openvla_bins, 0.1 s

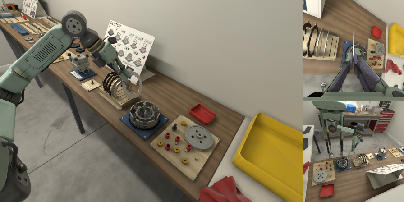R -114 -105 624, 51 56 65, 77 3 -63, 2. Base. Camera 547, 8 -75 -66

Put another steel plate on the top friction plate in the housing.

133 137 124 113 136 103 0 128 128 128
